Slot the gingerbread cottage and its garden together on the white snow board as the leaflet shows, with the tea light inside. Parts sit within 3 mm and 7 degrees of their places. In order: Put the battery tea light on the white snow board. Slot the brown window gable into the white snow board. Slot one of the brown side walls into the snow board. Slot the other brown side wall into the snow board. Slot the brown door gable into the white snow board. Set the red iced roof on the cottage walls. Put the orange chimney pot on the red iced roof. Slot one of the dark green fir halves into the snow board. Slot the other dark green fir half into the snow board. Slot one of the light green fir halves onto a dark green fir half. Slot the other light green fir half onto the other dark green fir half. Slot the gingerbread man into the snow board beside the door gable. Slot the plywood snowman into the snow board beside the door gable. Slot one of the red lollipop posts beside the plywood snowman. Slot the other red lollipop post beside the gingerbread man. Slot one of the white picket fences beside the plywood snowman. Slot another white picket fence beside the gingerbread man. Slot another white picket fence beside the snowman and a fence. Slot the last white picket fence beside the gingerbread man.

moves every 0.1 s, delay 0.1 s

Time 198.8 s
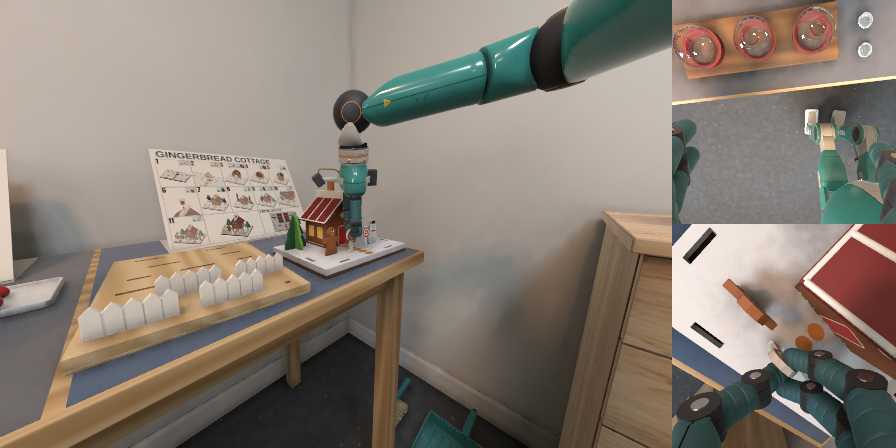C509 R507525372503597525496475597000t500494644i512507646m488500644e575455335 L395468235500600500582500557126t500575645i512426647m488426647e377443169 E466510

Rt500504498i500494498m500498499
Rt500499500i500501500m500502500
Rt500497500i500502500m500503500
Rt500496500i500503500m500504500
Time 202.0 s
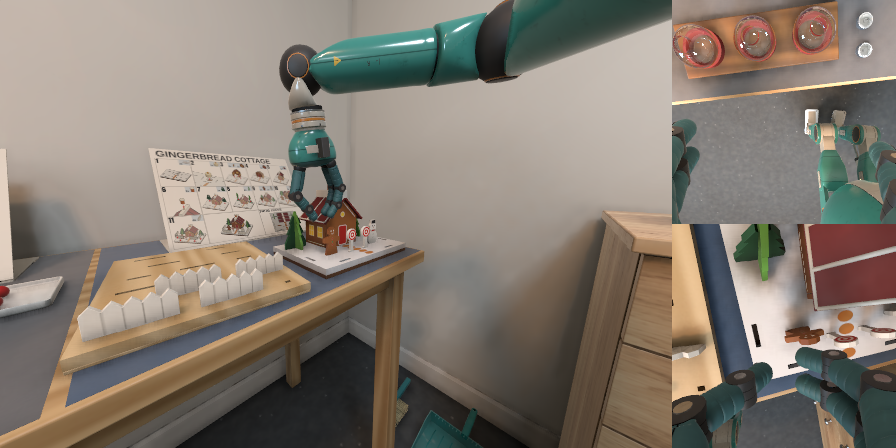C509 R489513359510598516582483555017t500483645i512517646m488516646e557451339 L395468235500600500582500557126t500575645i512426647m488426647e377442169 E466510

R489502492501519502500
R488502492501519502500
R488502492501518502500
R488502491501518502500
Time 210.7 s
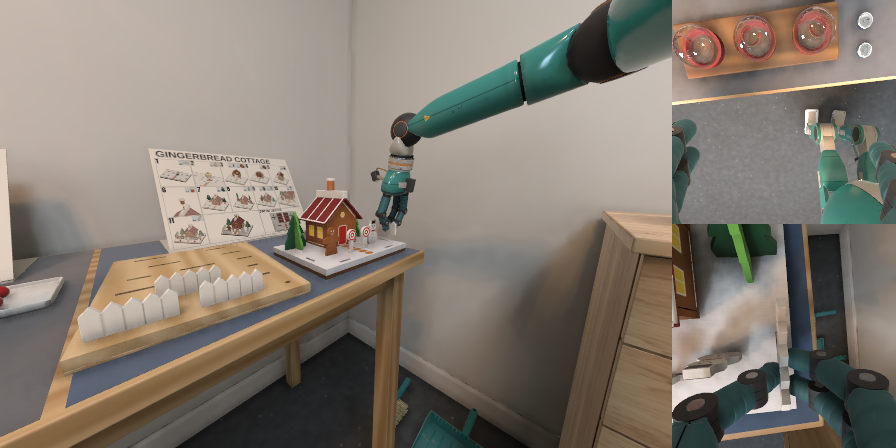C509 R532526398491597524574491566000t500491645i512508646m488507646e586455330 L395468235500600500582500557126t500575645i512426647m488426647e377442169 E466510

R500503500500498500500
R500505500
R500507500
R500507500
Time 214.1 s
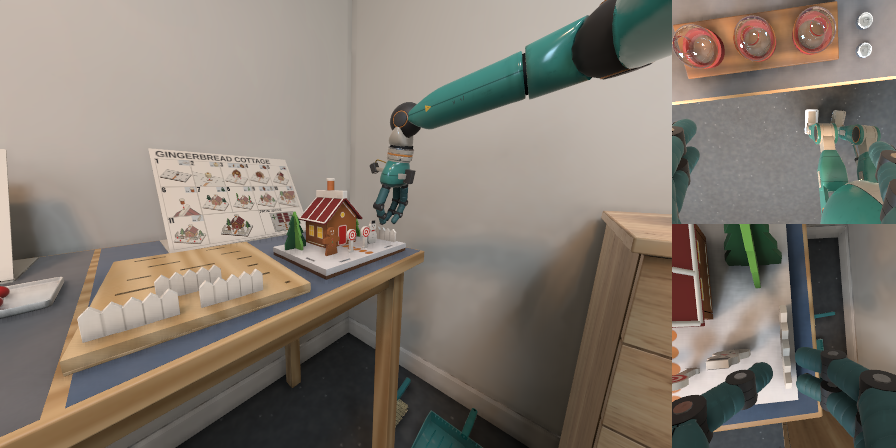C509 R530519397491597524575491565017t500483645i512516646m488517647e586453329 L395468235500600500582500557126t500575645i512426647m488426647e377442169 E466510

R471477477498514499500e487491505
R468487475497517499500
R466495473497518499500
R466501473498518499500
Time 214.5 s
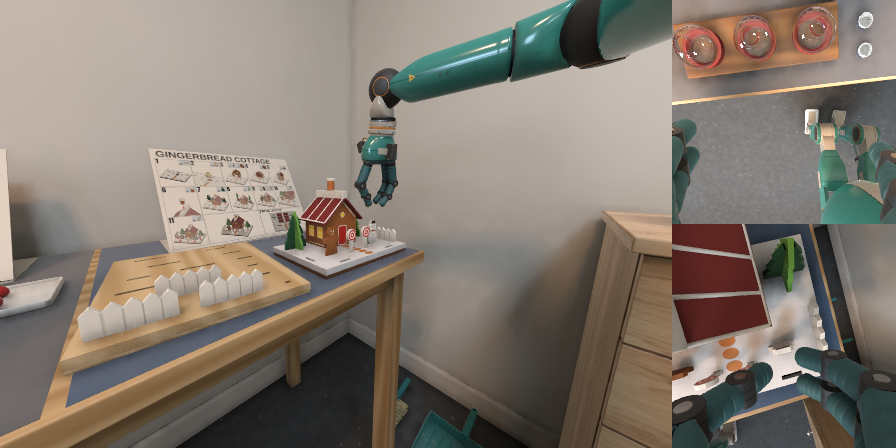C509 R519509387497597523587491549017t500483645i512516646m488517647e581450331 L395468235500600500582500557126t500575645i512426647m488426647e377442169 E466510

R466503473498518500500
R466504472497518500500
R466505472497519500500e470499510
R465505473498519500500e468498509
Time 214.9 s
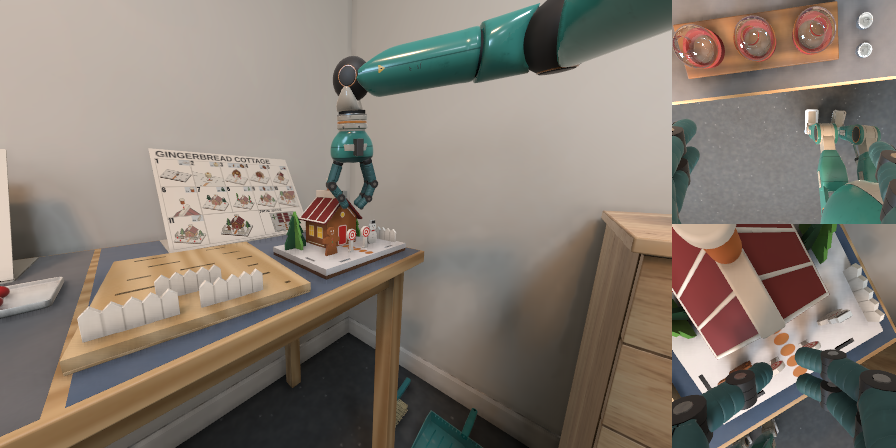C509 R504509375503598520597492524017t500483645i512516646m488517647e571450335 L395468235500600500582500557126t500575645i512426647m488426647e377442169 E466510

R466504473498518500500e467499508
R466504473497518500500e467501507
R466504473497518501500e469501505
R466504473498518501500
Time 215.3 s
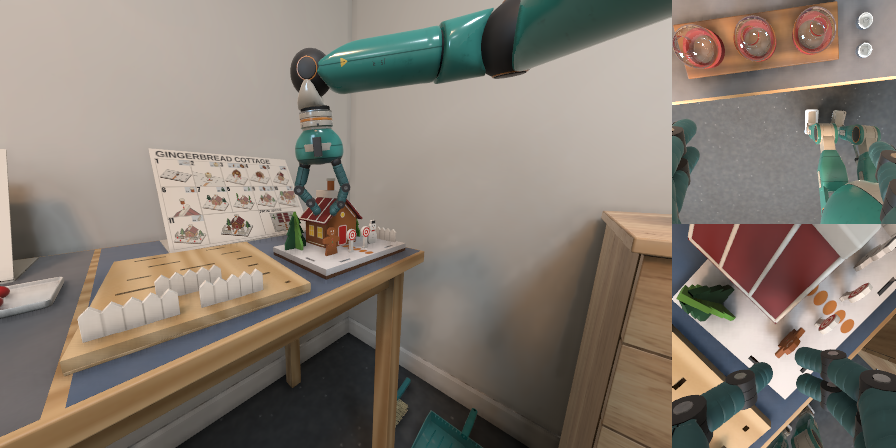C509 R489511363508599515600492497017t500483645i512516646m488517647e557450339 L395468235500600500582500557126t500575645i512426647m488426647e378442169 E466510

R466504473498518501500
R466503473498518501500
R466504473497519501500
R466504473498518502500
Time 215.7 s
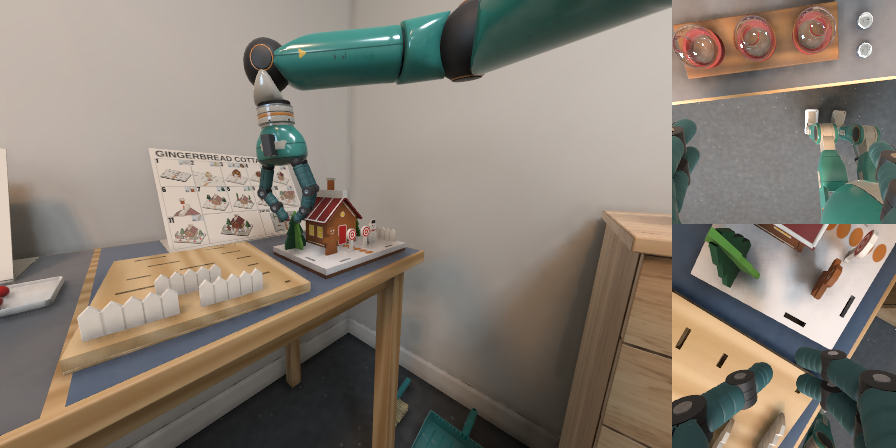C509 R475513351510599509595493471017t500483645i512516646m488517647e543451340 L395468235500600500582500557126t500575645i512426647m488426647e377442169 E466510

R466504473498518502500
R467504473498518502500e469500495
R467506473498518502500
R467509473498518502500
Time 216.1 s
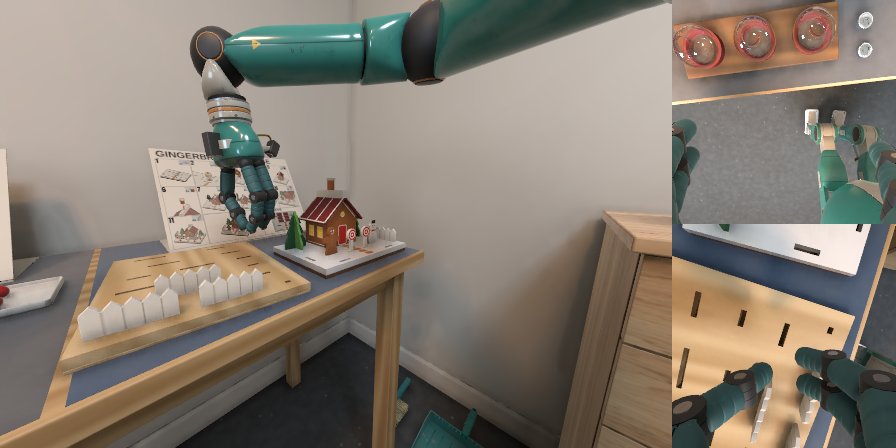C509 R460515339509600504584494446017t500483645i512516646m488517647e529452338 L395468235500600500582500557126t500575645i512426647m488426647e377442169 E466510

R468514474498518502500
R472519477499515502500
R478523482499512501500
R487523489499507501500
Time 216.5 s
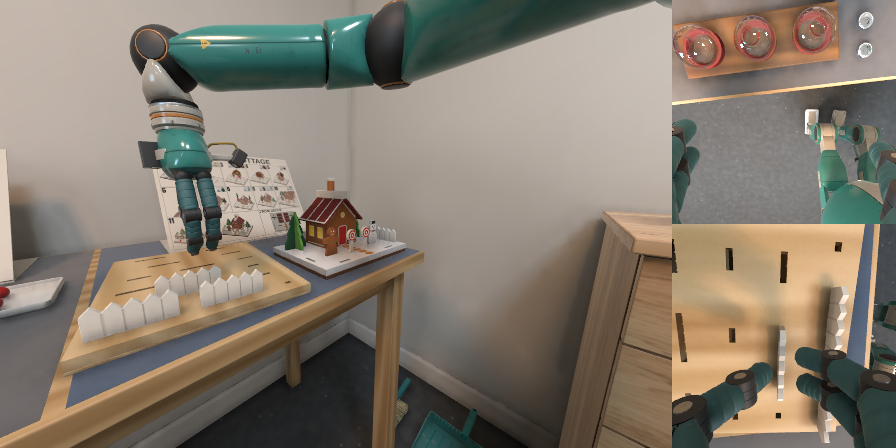C509 R446521328507600499568495427017t500483645i512516646m488517647e516455335 L395468235500600500582500557126t500575645i512426647m488426647e378442169 E466510

R493520495500503501500
R498516498
R500511500
R500506500
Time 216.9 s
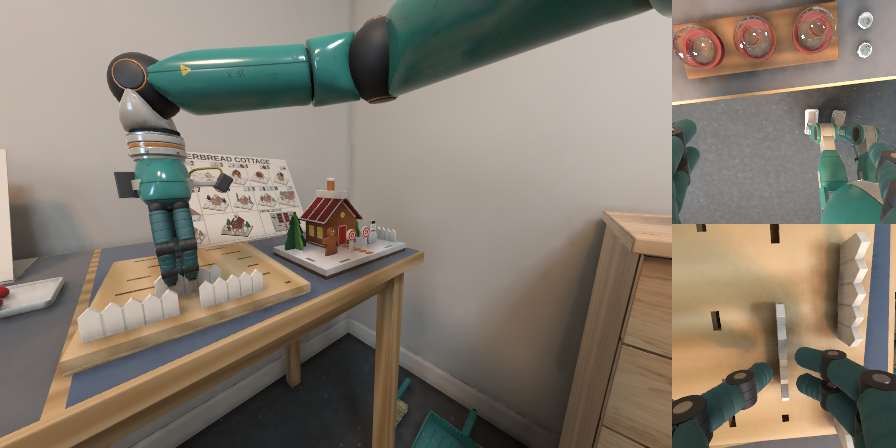C509 R442529325506600498563495422017t500483645i512516646m488517647e512460334 L395468235500600500582500557126t500575645i512426647m488426647e378442169 E466510

R500503500
hold
R500500500500501500500
hold
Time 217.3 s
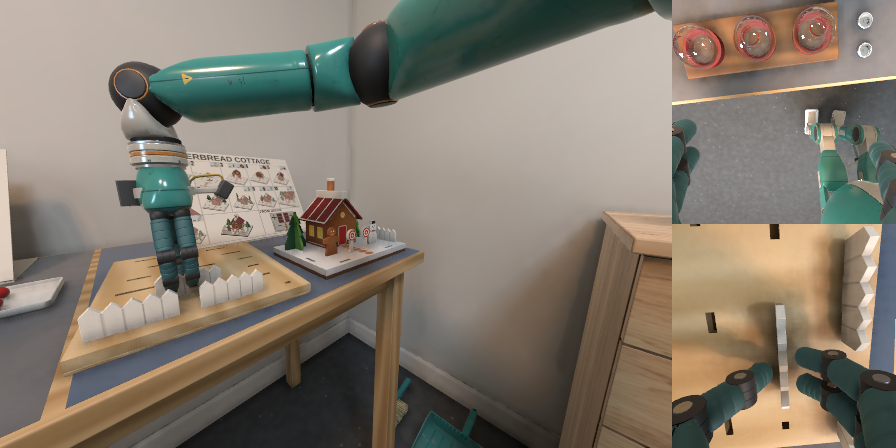C509 R443531325506600498563495422017t500483645i512516646m488517647e512461334 L395468235500600500582500557126t500575645i512426647m488426647e378442169 E466510

hold
Rt500503500i500496500m500495500
Rt500504500i500495500m500494500
Rt500504500
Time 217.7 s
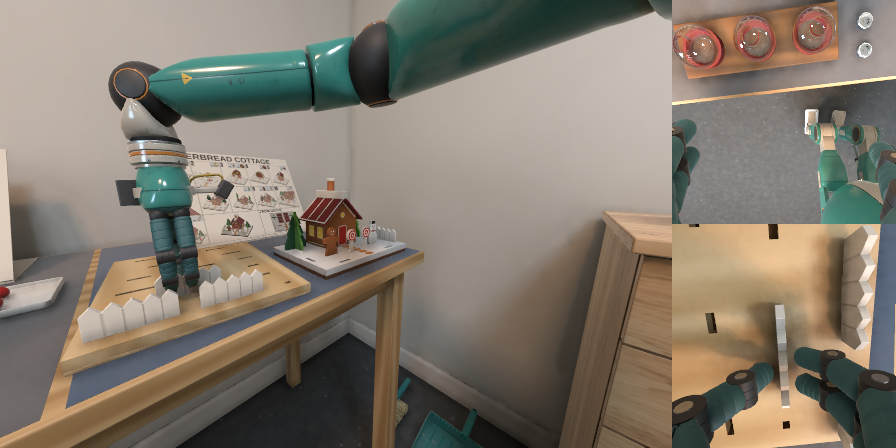C509 R442531325506600498562495422014t500484645i512515647m488515647e512461334 L395468235500600500582500557126t500575645i512426647m488426647e378442169 E466510

Rt500504500i500495500m500494499
Rt500504500i500495500m500494499
Rt500504500i500495500m500495500
Rt500499500i500495500m500500501
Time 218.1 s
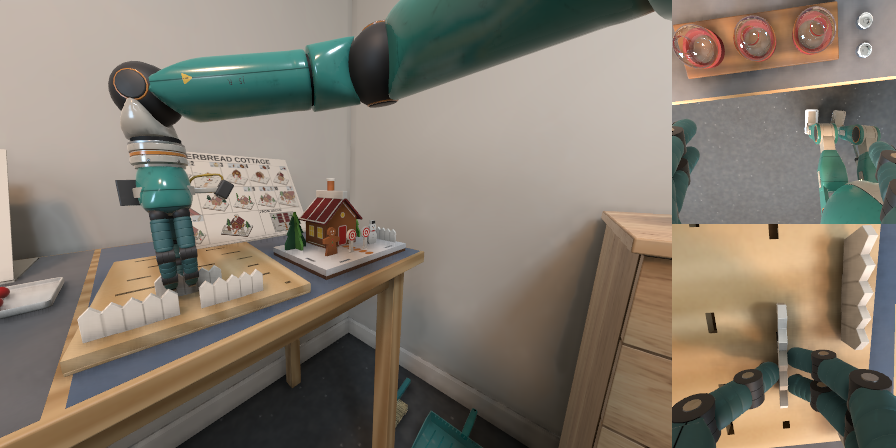C509 R442531324506600498562495422004t500488645i512510647m488509647e512461334 L395468235500600500582500557126t500575645i512426647m488426647e378442169 E466510

Rt500510496i500493497m500493497
Rt500520489i500485492m500485492
Rt500528483i500480488m500478487
R500499500m500479488
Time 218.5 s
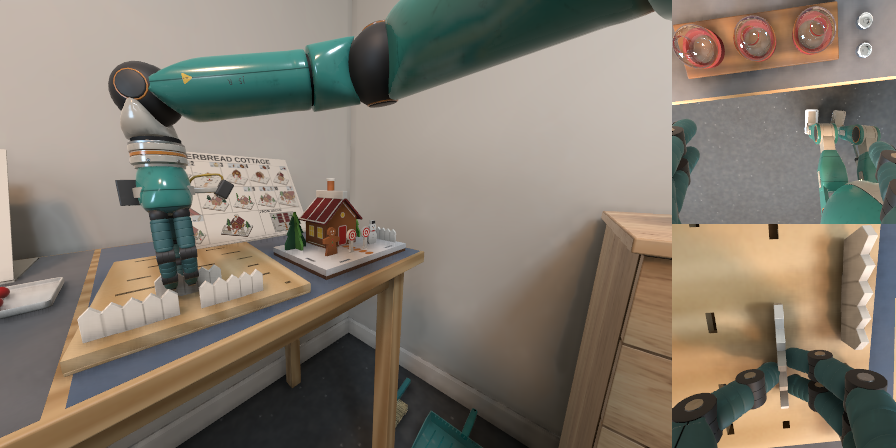C509 R442531324506600498562495422000t500490645i512507646m488507646e512461334 L395468235500600500582500557126t500575645i512426647m488426647e378442169 E466510

R500495500i500480489m500479488
R500490501t500526485
R501486501
R501483501500501500500
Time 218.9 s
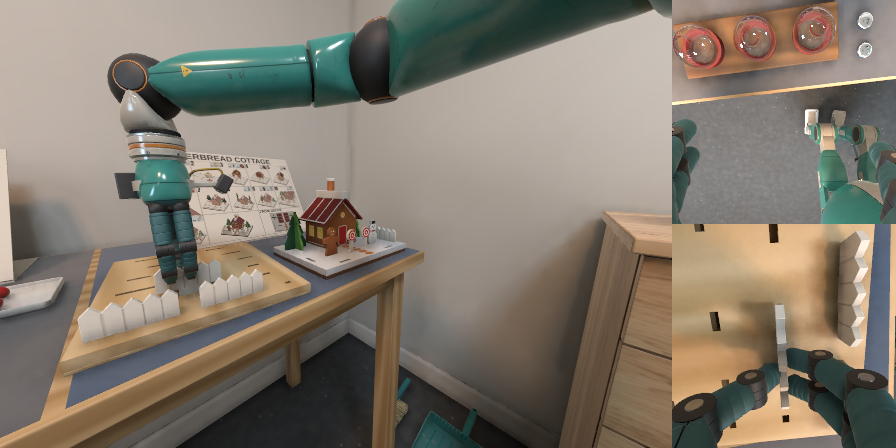C509 R443528325506600498562495422000t500491644i512507646m488507646e512460334 L395468235500600500582500557126t500575645i512426647m488426647e378442169 E466510

R503479503500504500500
R506477506500507500500
R510480509500510500500
R513484511499513500500
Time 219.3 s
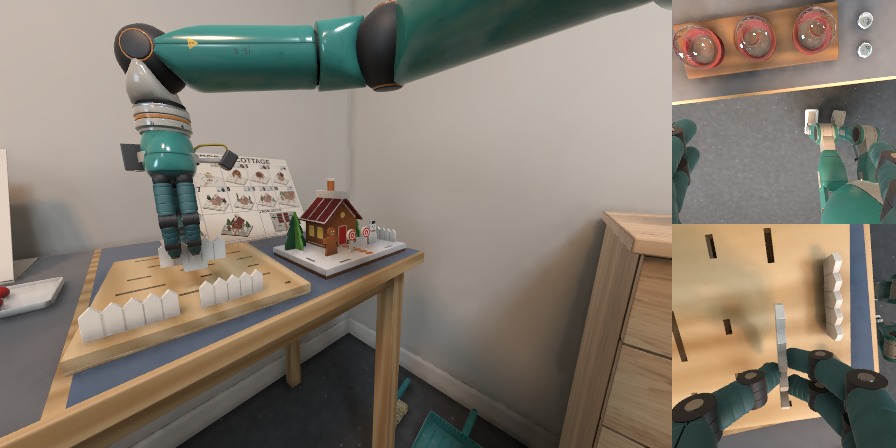C509 R445519327505600498556495417000t500491644i512507646m488507646e515456334 L395468235500600500582500557126t500575645i512426647m488426647e378442169 E466510

R515489514499516499500
R517493515500518499500
R517496516500518500500e519493504
R517497516500518500500
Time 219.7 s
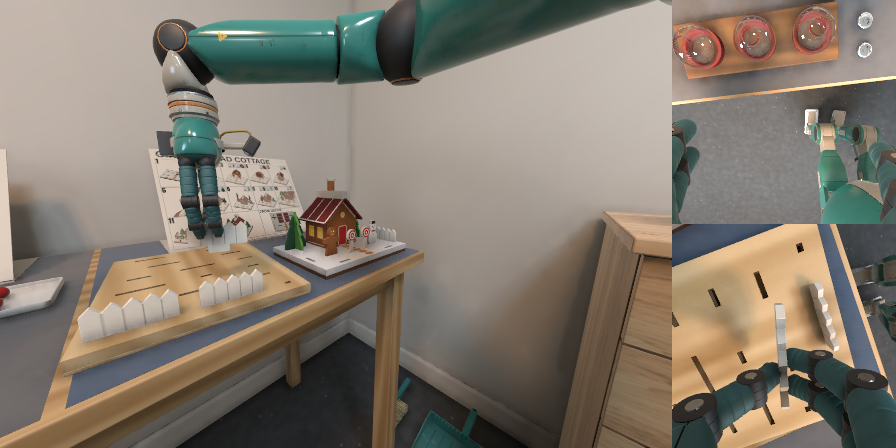C509 R451515332505600496534495406000t500491644i512507646m488507646e522453336 L395468235500600500582500557126t500575645i512426647m488426647e378442169 E466510

R517497515499518500500
R517498515499518500500
R517499516500519500500
R517498516500519499500
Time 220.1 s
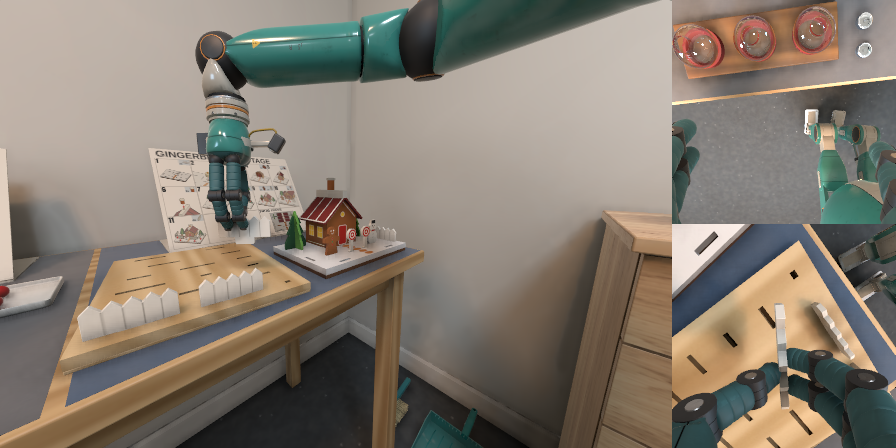C509 R458514339503600494508494400000t500491644i512507646m488507646e530451338 L395468235500600500582500557126t500575645i512426647m488426647e377442169 E466510

R517498516500518499500
R517498516500518500500
R517498515499518500500
R517497515499518500500
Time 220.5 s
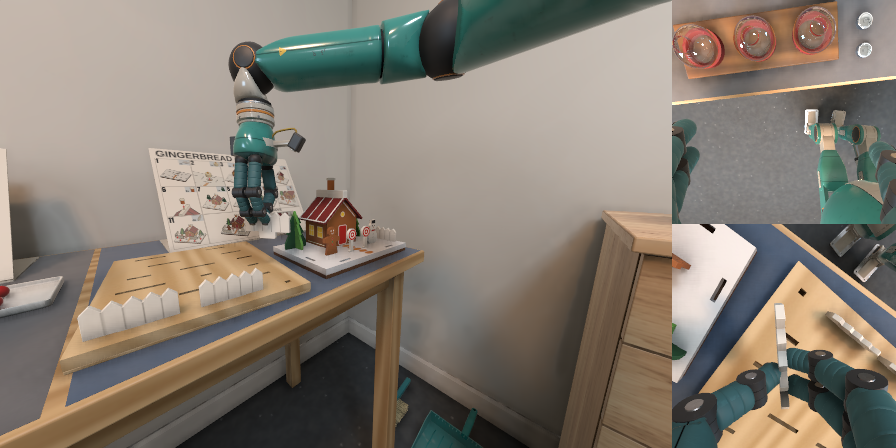C509 R466513346501600493480493402000t500491644i512507646m488507646e538450339 L395468235500600500582500557126t500575645i512426647m488426647e377442169 E466510

R517498516500518500500
R517498516500518500500
R518499515500518500500
R517500515500518500500
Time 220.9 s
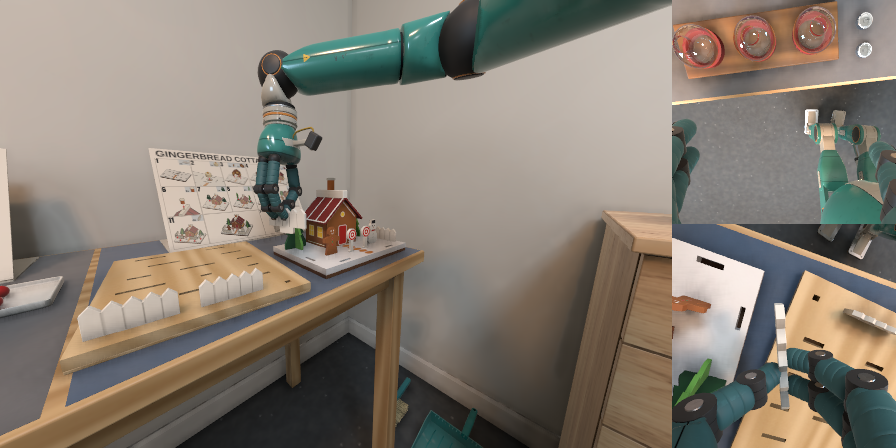C509 R473512353499600492454492411000t500491644i512507646m488507646e545450340 L395468235500600500582500557126t500575645i512426647m488426647e377442169 E466510

R516504515500517500500
R515508514500516500500
R513514512500514500500
R510519509500511500500
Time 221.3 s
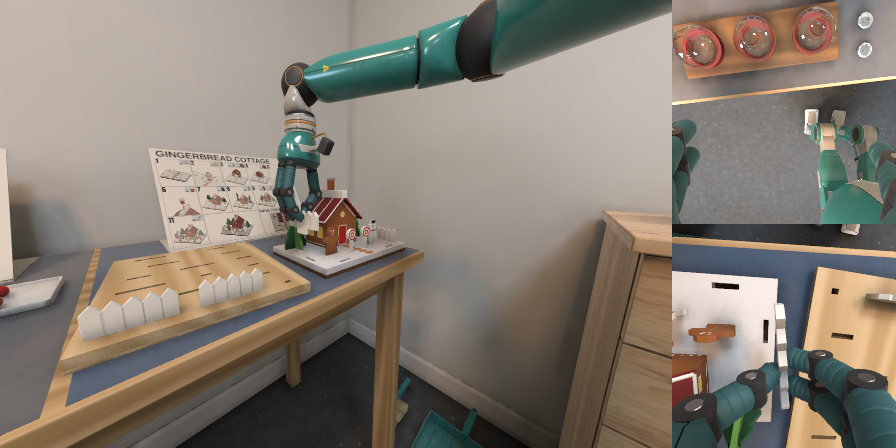C509 R480514359496600493433492426000t500491644i512507646m488507646e551451339 L395468235500600500582500557126t500575645i512426647m488426647e377442169 E466510

R506521505500506500500e504506501
R503520502500503500500e501505501
R501516501e500505501
R500512500e499504501
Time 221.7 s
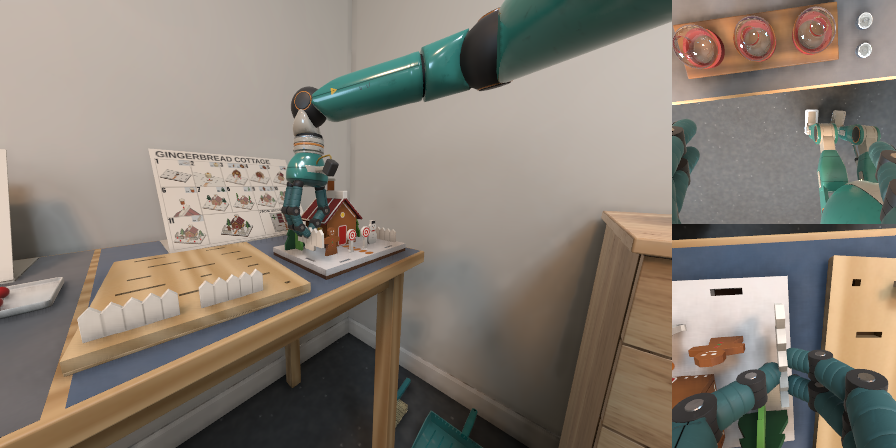C509 R482523361496600493427492432000t500491644i512507646m488507646e554453340 L395468235500600500582500557126t500575645i512426647m488426647e377442169 E466510

R500505500500500501500
R500502500
hold
Rt500525485m500478488
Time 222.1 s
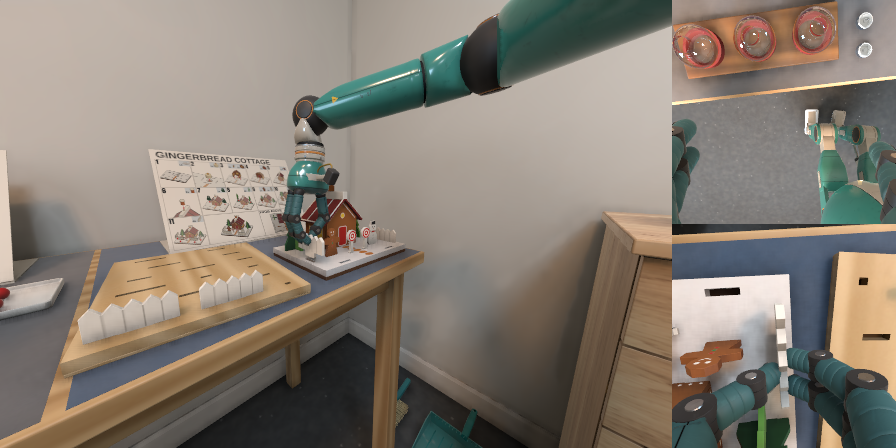C509 R482526361495600493427491432000t500491644i512507646m488507646e554455340 L395468235500600500582500557126t500575645i512426647m488426647e378442169 E466510

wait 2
R499500500501500499500
R499502500501499498500
R499503499
R499504499
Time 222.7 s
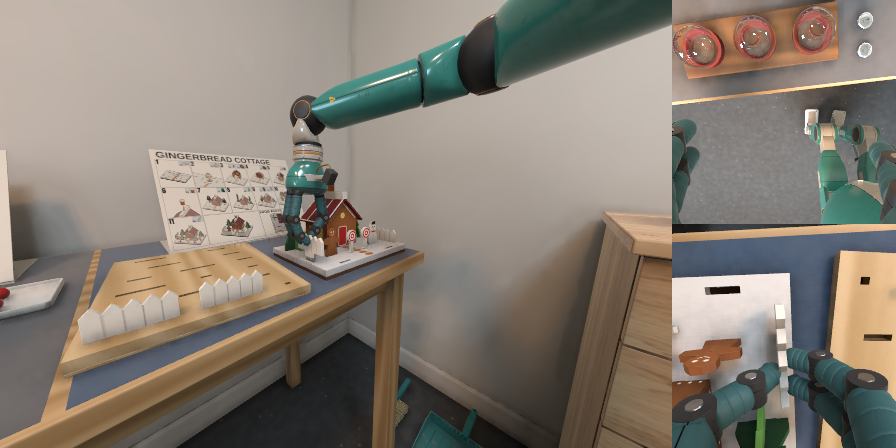C509 R482526361497600493428493431000t500491644i512507646m488507646e553455340 L395468235500600500582500557126t500575645i512426647m488426647e378442169 E466510

R500506500
R500506500
R500505500
R500503500
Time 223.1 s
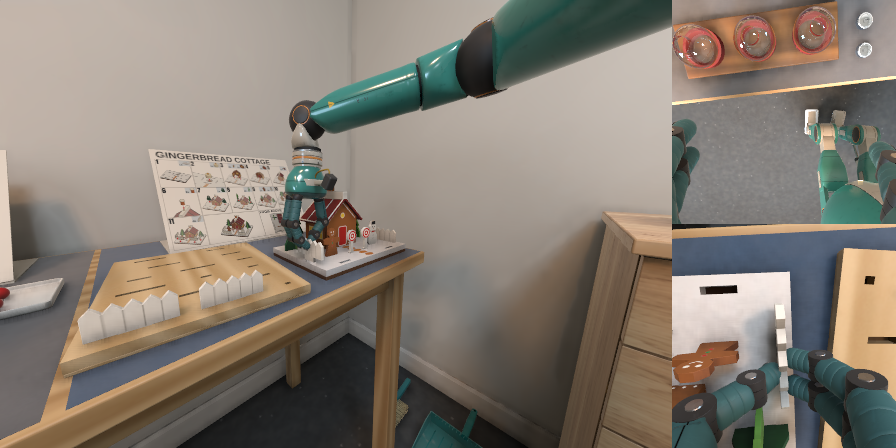C509 R482528361497600493428493431000t500491644i512507646m488507646e552456340 L395468235500600500582500557126t500575645i512426647m488426647e378442169 E466510

hold
hold
R500503500
R500505500
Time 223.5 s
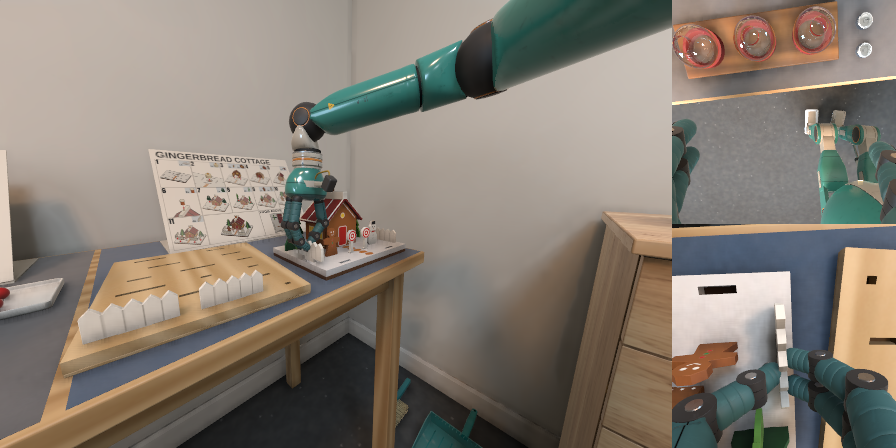C509 R482529361497600493428493431000t500491644i512507646m488507646e552456340 L395468235500600500582500557126t500575645i512426647m488426647e378442169 E466510

R500506500
R500505500
hold
hold
hold
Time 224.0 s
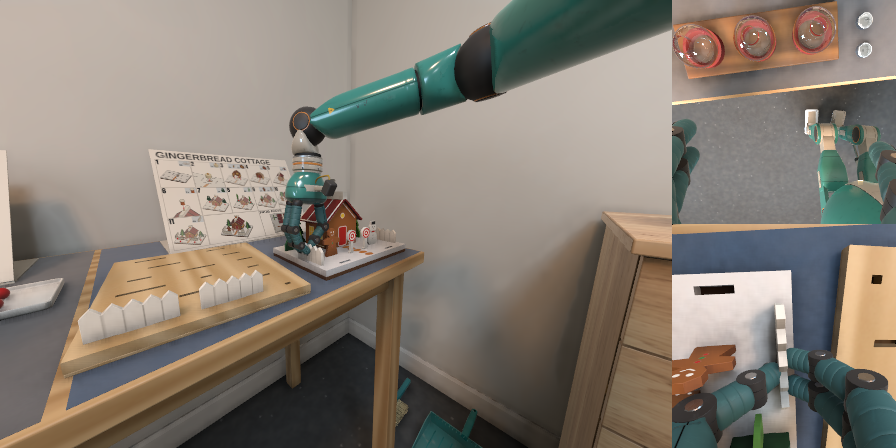C509 R482531361497600493428493431000t500491644i512507646m488507646e552457341 L395468235500600500582500557126t500575645i512426647m488426647e378442169 E466510

Rt500513494i500489495m500488494
Rt500499500i500499500m500499500
Rt500499500i500501500m500501500
Rt500498500i500503500m500503500
Rt500497500i500504500m500504500
Rt500495500i500507500m500507500
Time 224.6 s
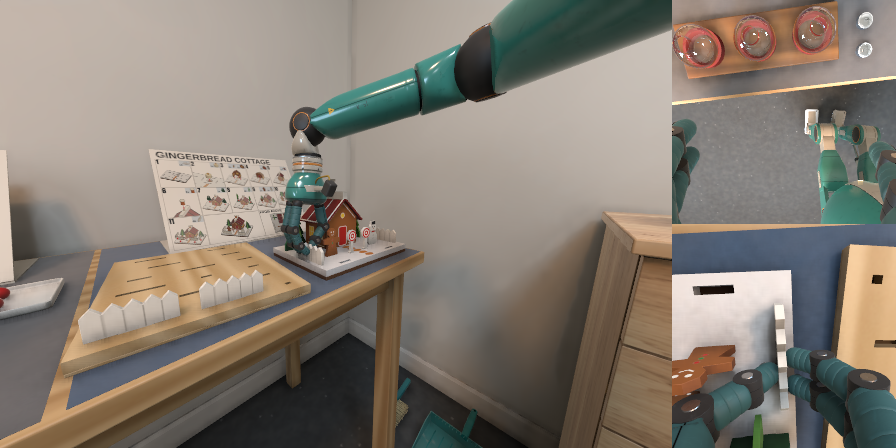C509 R482531361497600493428493431004t500488645i512509646m488509646e552457341 L395468235500600500582500557126t500575645i512426647m488426647e378442169 E466510

Rt500495500
Rt500497500
hold
Rt500500501m500501500
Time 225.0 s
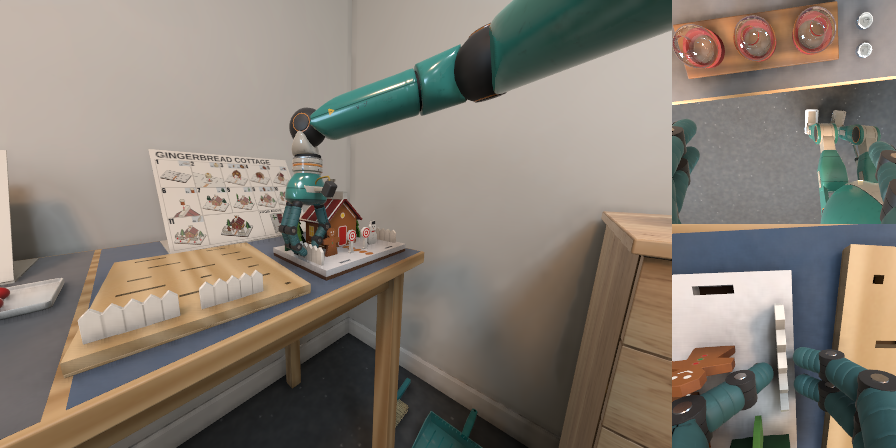C509 R482531361497600493428493431016t500483645i512516646m488516646e552457341 L395468235500600500582500557126t500575645i512426647m488426647e378442169 E466510

R500496500
R500491500
R499484498501498500500
R498479496501495500500
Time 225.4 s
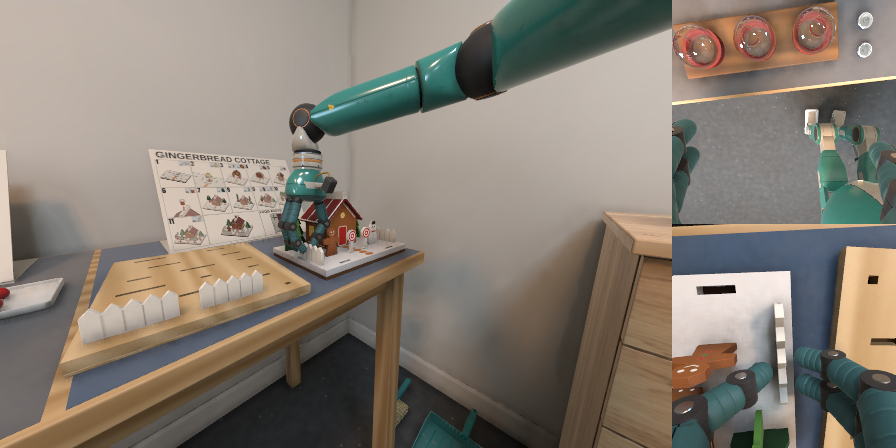C509 R482529361497600494428493431016t500483646i512516646m488516646e552456340 L395468235500600500582500557126t500575645i512426647m488426647e378442169 E466510

R497479493501492501500
R496483490501488501500
R495488487501485501500
R493492486501483502500
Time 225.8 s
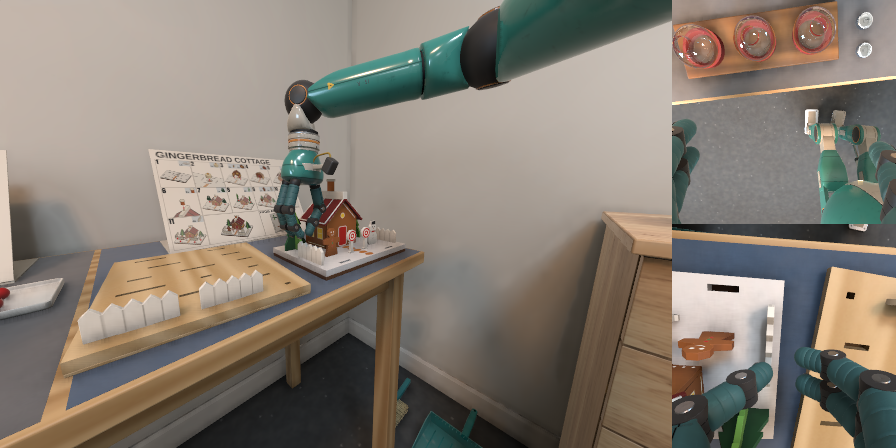C509 R480521358497600495439494421016t500483646i512516646m488516646e553453340 L395468235500600500582500557126t500575645i512426647m488426647e378442169 E466510

R492495485501482502500
R493498484501482502500
R493499484501482503500e500496499
R493500485501482503500
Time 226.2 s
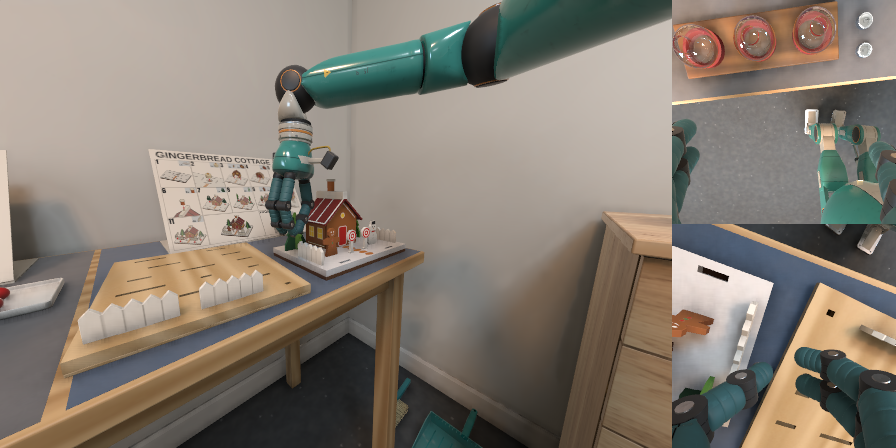C509 R477519351495600496462494408016t500483646i512516646m488516646e553452340 L395468235500600500582500557126t500575645i512426647m488426647e378442169 E466510

R493499485501482502500
R492499484501482503500
R493500484500482503500
R493500485500482503500
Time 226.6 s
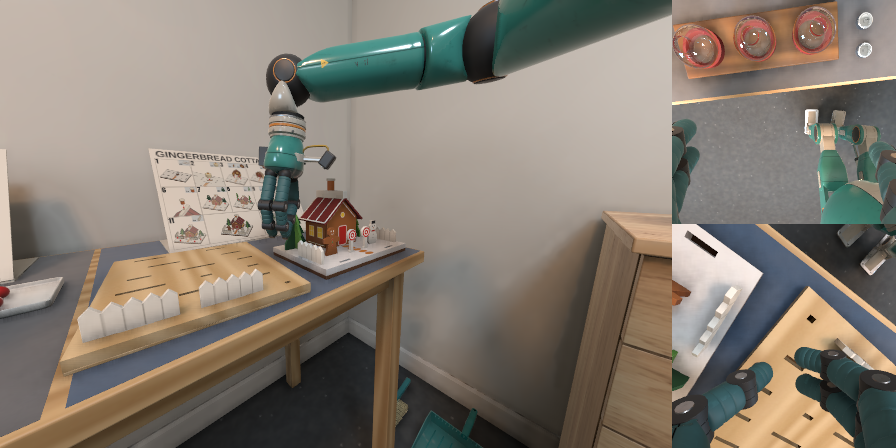C509 R474518344492600496489495401016t500483646i512516646m488516646e552451339 L395468235500600500582500557126t500575645i512426647m488426647e378442169 E466510

R493499485500482503500
R493499485500482502500
R493499485499482502500
R493499484499482503500
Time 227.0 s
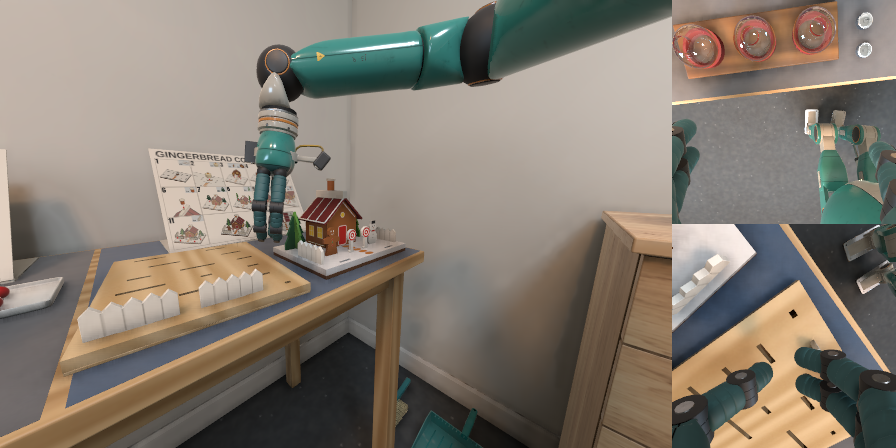C509 R471518337490599493516495401016t500483646i512516646m488516646e551452340 L395468235500600500582500557126t500575645i512426647m488426647e377442169 E466510

R493500484499482503500
R493501485499482503500
R493503486499482503500
R493506486499483502500
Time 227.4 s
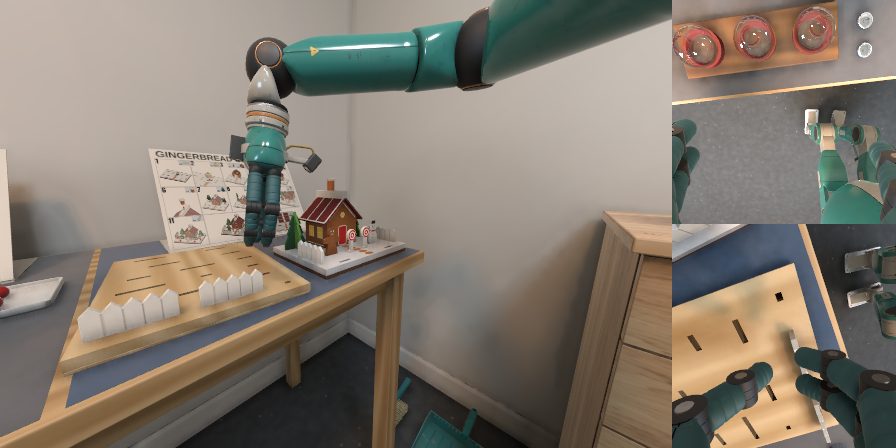C509 R468518331488599489542495410016t500483646i512516646m488516646e549453340 L395468235500600500582500557126t500575645i512426647m488426647e377442169 E466510

R494511487499485502500e492505501
R495516489499488502500e493505501
R496520493499491501500
R498521496499495501500
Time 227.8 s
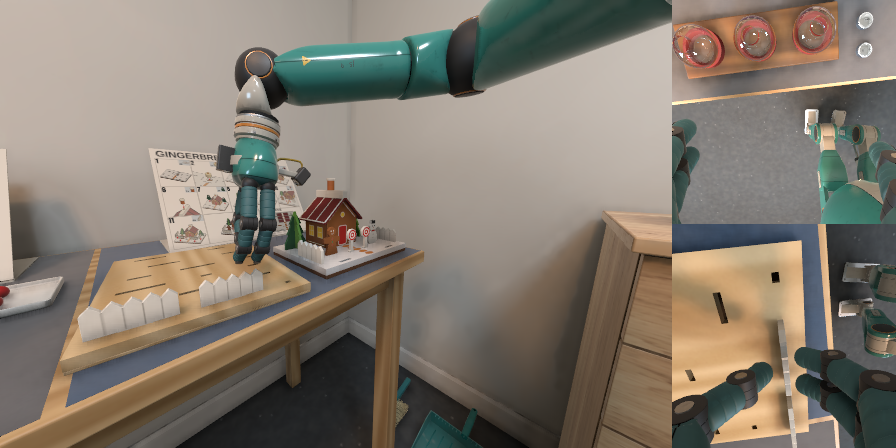C509 R466523325489598485561495421016t500483646i512516646m488516646e546456341 L395468235500600500582500557126t500575645i512426647m488426647e377442169 E466510

R499519498500497501500
R500514499500499500500
R500509500
hold
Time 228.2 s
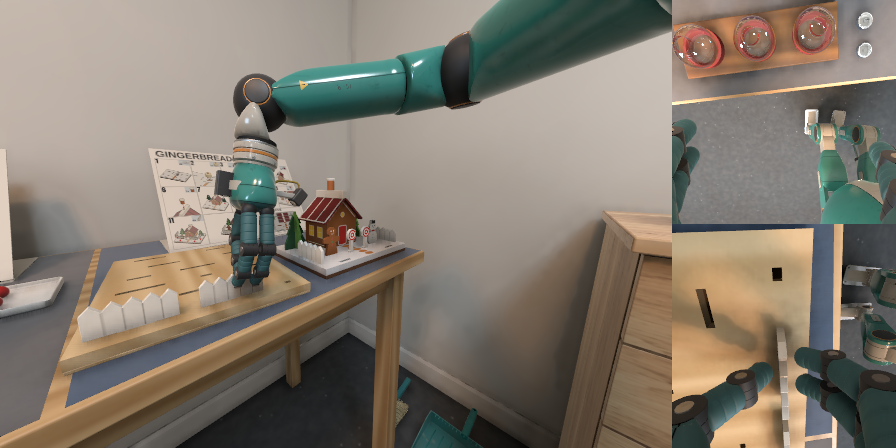C509 R465530324489598484564495423016t500483646i512516646m488516646e544460341 L395468235500600500582500557126t500575645i512426647m488426647e377442169 E466510

hold
hold
Rt500505500i500495500m500495500
R500500500
Rt500505500
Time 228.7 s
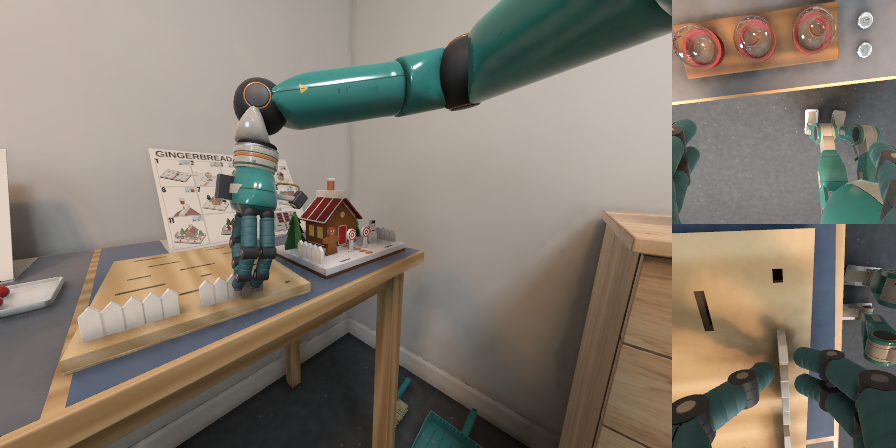C509 R465531325489598484563495423012t500485646i512514646m488514646e544460341 L395468235500600500582500557126t500575645i512426647m488426647e377442169 E466510

Rt500505500i500495500m500495500
Rt500505500i500495500m500495500
Rt500505500i500495500m500495500
Rt500506497i500496498m500496498
